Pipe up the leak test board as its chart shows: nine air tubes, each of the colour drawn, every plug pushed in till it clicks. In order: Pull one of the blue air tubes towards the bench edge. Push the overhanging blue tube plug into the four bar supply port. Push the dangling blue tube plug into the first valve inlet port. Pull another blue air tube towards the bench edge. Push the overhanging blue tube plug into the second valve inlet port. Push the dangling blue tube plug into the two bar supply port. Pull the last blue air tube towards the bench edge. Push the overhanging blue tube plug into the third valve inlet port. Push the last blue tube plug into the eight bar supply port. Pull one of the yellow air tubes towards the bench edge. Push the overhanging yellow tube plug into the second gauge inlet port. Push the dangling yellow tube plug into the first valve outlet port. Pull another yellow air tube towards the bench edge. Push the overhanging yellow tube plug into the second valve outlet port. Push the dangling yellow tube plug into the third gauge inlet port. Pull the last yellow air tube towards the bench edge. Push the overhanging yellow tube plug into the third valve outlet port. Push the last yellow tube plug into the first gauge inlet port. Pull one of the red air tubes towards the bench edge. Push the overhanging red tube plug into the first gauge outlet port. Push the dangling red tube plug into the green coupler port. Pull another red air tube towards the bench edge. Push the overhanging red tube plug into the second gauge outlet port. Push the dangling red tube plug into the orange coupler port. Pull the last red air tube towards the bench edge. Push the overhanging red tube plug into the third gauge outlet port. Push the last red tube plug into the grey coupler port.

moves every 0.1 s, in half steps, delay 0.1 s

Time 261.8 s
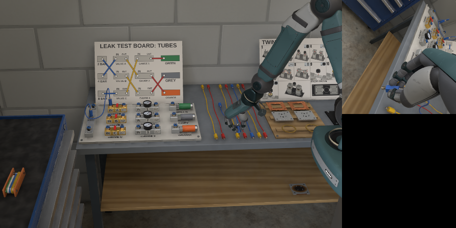C531 R564714588527593524405523520005t515536624i524555625m507558625e611583545

R495392493495498493500
R495392493493498492500
R495390493493498492500i499496498m499492496
R493390492493496492500
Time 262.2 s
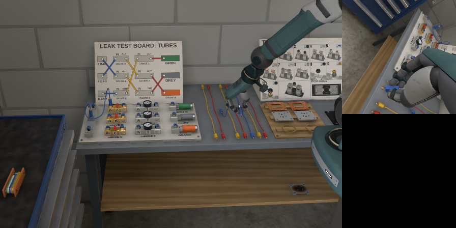C531 R564692585531593520405528517005t515536624i524555625m507558625e625576533

R493390492493496492500
R493392492493498492500
R495392493493498492500
R493392492493496492500
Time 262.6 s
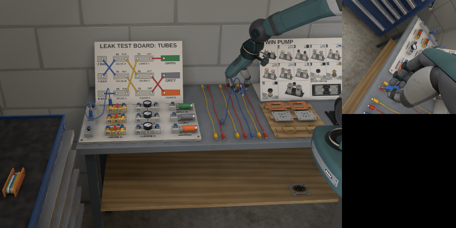C531 R563670583535592517407533513005t516536624i524555624m506558625e635575525

R492396489495496493500
R489410483495494493500
R482456470497490496500
R476504457500486500500
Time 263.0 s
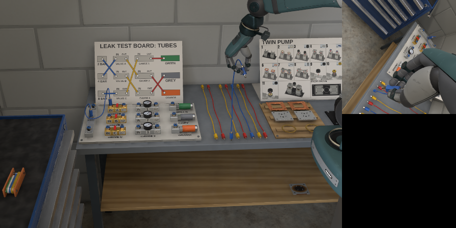C531 R561650580539591516408538508005t516536624i524555624m506558625e638575522

R474540451503484504500
R476552452503486506500
R478550458502488505500
R482540467503490504500
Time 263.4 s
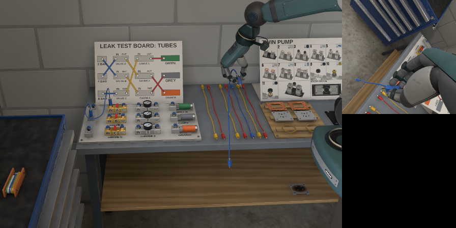C531 R556659570534591522406535498005t516536624i524555624m506558625e639575522

R488524480501494503500
hold
hold
hold
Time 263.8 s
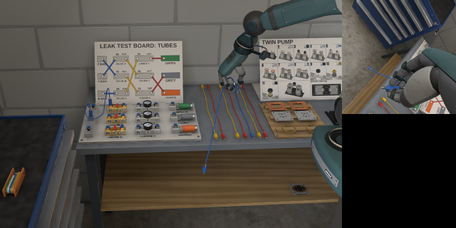C531 R555662568533592523406534496005t516536624i524555624m506558625e638575522

hold
B503500500
R500500500 B511500500
B522500500
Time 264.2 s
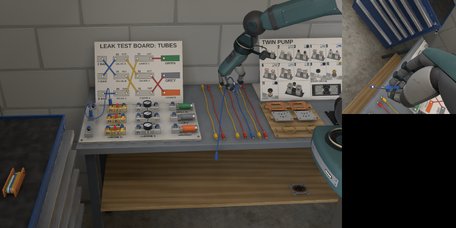C531 R554662568532592523406534496005t516536624i524555624m506558625e637575522

B534500500
B544500500
B553500500
B561500500
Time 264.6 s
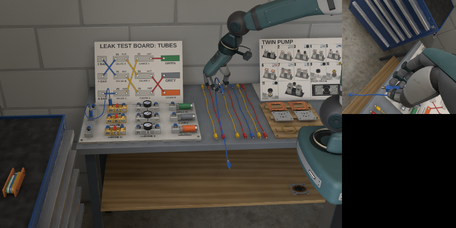C531 R539662567532592523406534496005t516536624i524555624m506558625e626575521

B566500500
B569500500
B571500499
B571500499
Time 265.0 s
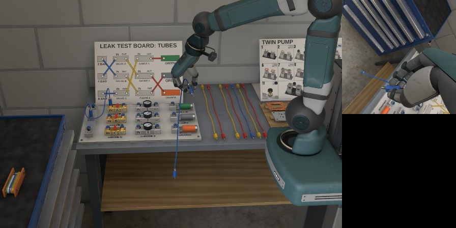C531 R509662565532592523406534496005t516536624i524555624m506558625e592575519

B567500500
B562500500
B556500500
Rt500511496i499497499 B548500500
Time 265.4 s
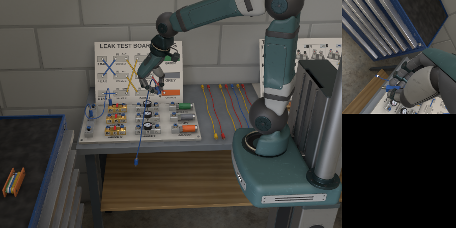C531 R482662563533592523406534496005t516536624i524555624m506558625e566575517

B538500500
B527500500
B515500500
hold
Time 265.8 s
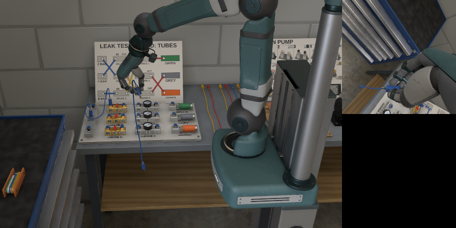C531 R471662562533592523406534496005t515536624i524555625m506558625e556575516

hold
hold
hold
hold
